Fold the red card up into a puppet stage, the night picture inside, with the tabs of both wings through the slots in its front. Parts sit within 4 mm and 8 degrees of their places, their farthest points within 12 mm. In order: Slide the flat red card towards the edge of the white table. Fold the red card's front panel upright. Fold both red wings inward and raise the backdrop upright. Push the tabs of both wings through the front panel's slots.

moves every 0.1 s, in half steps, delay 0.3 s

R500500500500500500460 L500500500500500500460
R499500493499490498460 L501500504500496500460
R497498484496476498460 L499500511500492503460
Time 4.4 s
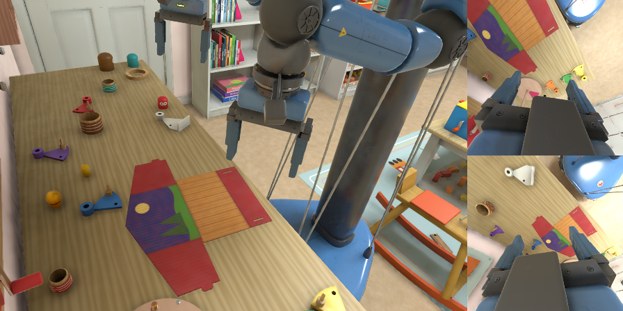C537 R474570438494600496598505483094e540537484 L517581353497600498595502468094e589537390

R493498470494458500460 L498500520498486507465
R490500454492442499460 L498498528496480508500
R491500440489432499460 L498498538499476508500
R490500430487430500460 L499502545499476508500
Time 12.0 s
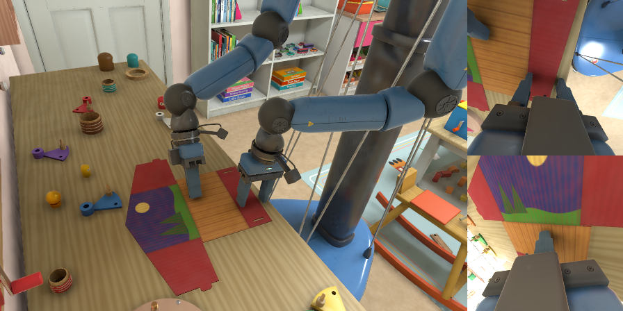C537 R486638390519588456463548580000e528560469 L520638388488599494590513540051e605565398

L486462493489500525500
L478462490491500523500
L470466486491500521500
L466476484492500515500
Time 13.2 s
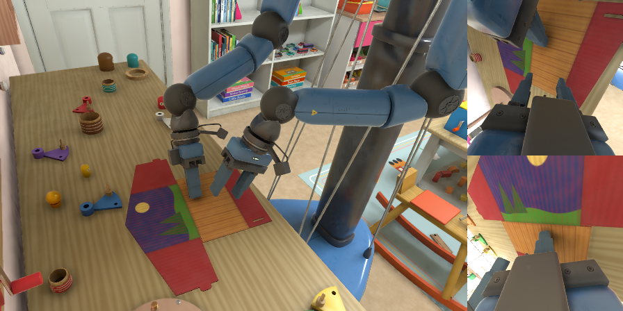C537 R486638390519588456463548580000e528560469 L502626380458589482581546536050e606565398

L486518493
L492512496
L497508500
L499504498
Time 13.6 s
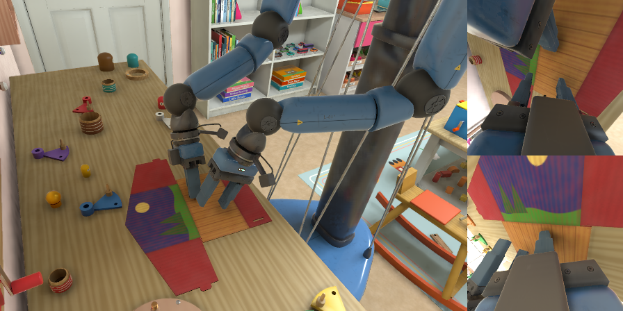C537 R486638390519588456463548580000e528560469 L496631378458588481581547537050e599565397

L500502500
L503494500
L508484504
L515476508
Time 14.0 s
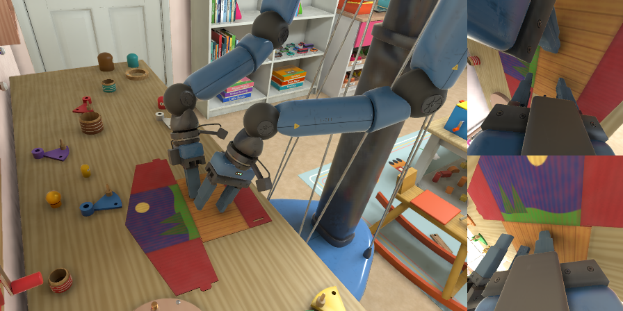C537 R486638390519588456463548580000e528560469 L495633377457588481580547537050e597565397

L523472512502500496500
L530472514
L536476514502502496500
L537482516502502496500
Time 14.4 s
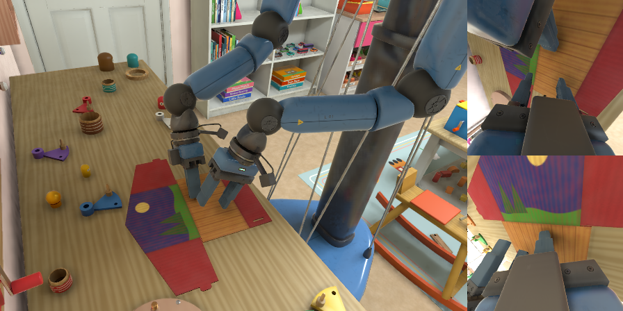C537 R486638390519588456463548580000e528560469 L496631378457588481580547537050e600565397

L535484517503500495500
L534478516
L529472512502500496500
L516482507
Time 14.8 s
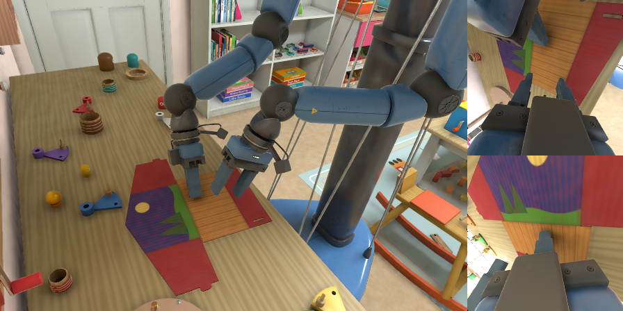C537 R486638390519588456463548580000e528560469 L505624381460590482582544537050e607565398

hold
hold
hold
hold
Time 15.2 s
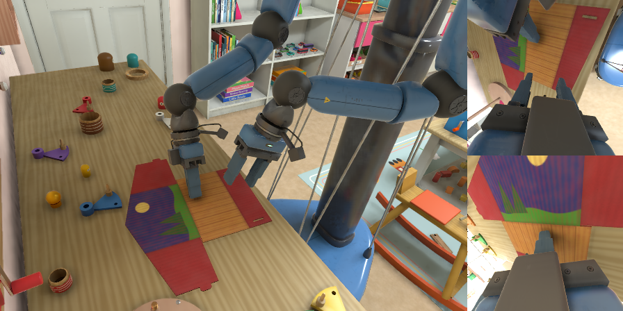C537 R486638390519588456463548580000e528560469 L511620384462591483583541537050e613565398

hold
L496500498
hold
L497502500
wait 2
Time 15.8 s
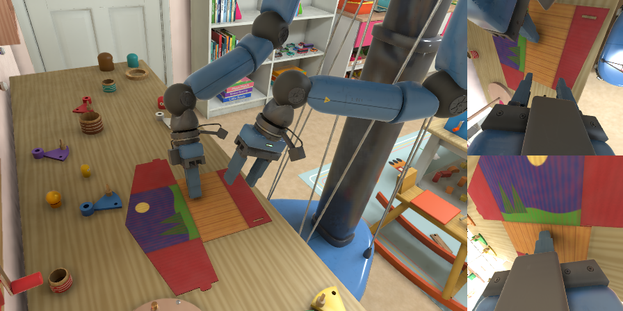C537 R486638390519588456463548580000e528560469 L511619384463591483583541537050e612565398

hold
R511516509 L507504505500500497500
R517516514 L516508510502500496500
R524516519 L530512517503500495500
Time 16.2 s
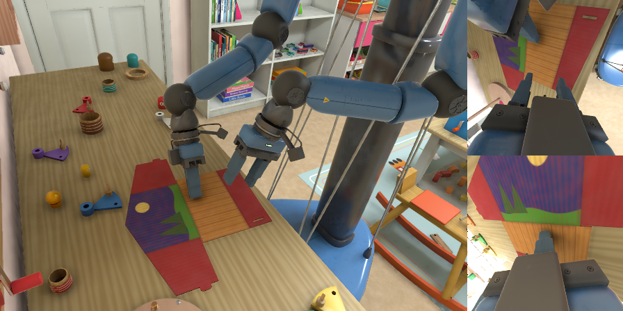C537 R486638390519588456463548580000e528560469 L511620384463591483583541537050e612565398

R528516524 L538516523503500495500
R529516525 L543520526502500493500
R529516525504500499500 L543522526502500493500
R529516525 L542526525502500493500
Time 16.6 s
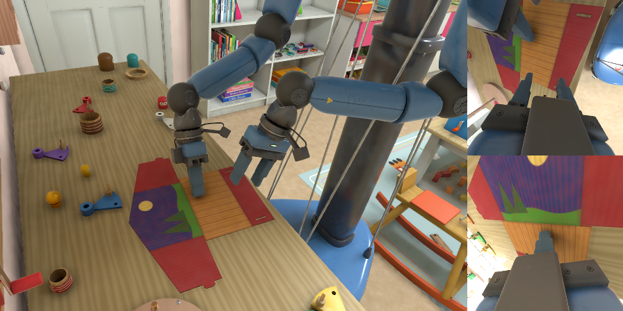C537 R488638392519588456463548580000e530561471 L516622387466593485585538538050e615565398

R527516522 L538532523505502493500
R521518519 L531538518505502493500
R519516516 L520540512502500493500
R512516511 L511534507502500493500
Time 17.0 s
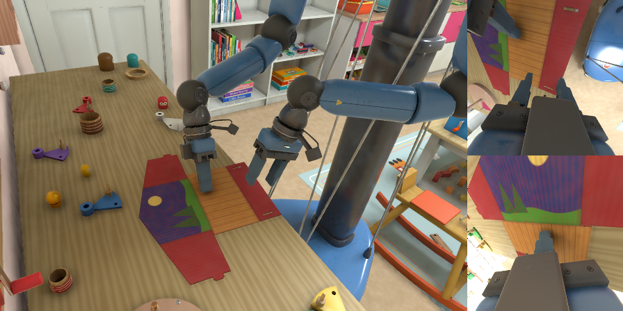C537 R493638396518588456463548580000e535563476 L525627393470594486586533538050e621564397

R505516503 L505522503
R503516503 L501510502502500499500
hold
hold
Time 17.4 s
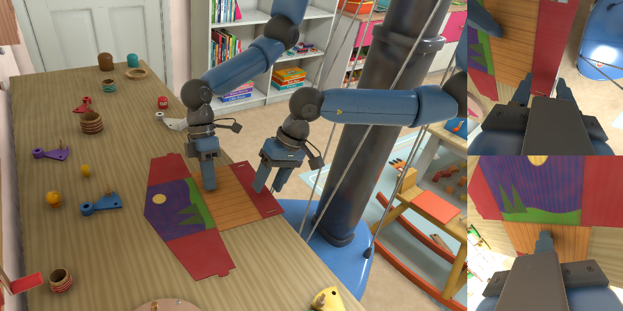C537 R495638398518588456463548580000e537563478 L530635395474596488588528539050e623564396

hold
L497508500500502500500
L498514501
L497518500
L492518496
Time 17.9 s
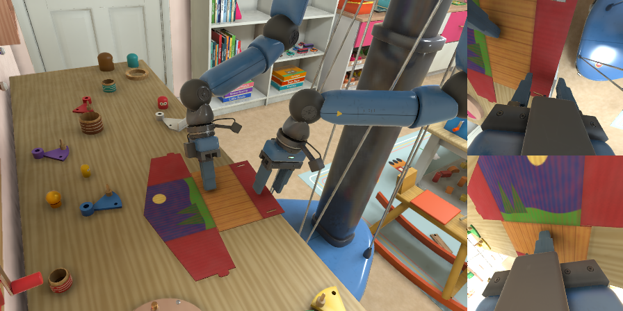C537 R495638398519588456463548580000e537563477 L530635396475596489588528539050e623564397

L490514495
L492508496
L490504495
L490498495
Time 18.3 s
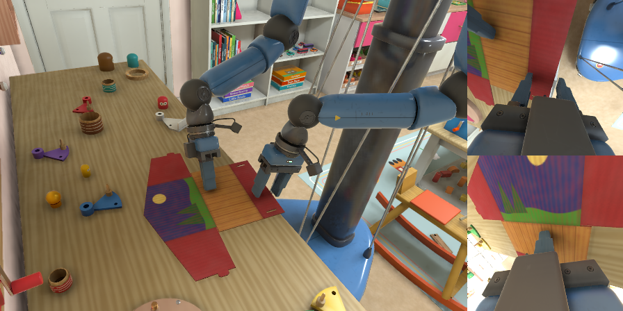C537 R495638398519588456463548580000e537563477 L529639395474596489588528538050e621564397

L490486495
L489472496500500503500
L485462495496500508500
L479456491495500512500
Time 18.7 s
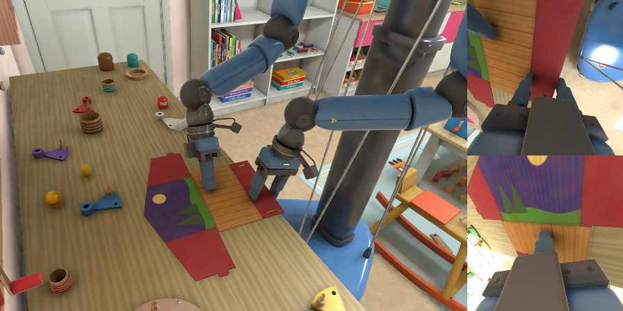C537 R495638398519588456463548580000e537563477 L528640395474596489588528538050e620564397

L470454489493500516500
L461458485493500516500
L456470482495500515500
L453484482496500511500
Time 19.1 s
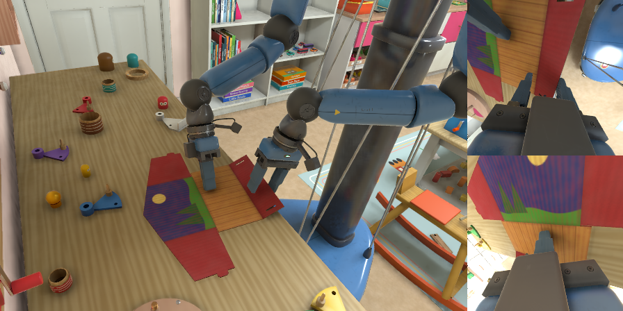C537 R494638398519588456464548580000e537563477 L526632394470595487587533537051e622564397

L453496482496500508500
L452502480497500505500
L455512481498500504500
L458518481498500504500
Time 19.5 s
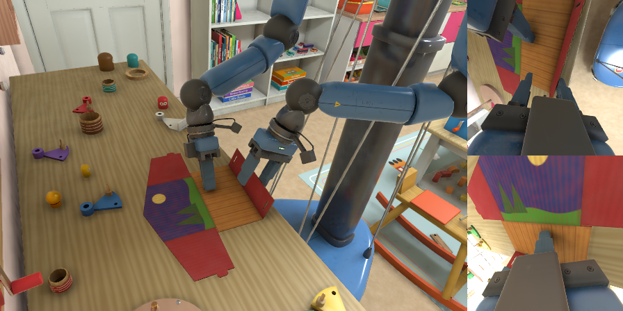C537 R494638398518588456464548580000e537563477 L519626391462591484584542536051e620564397

L463524484498500504500
L467526486
L475524489
L485520492
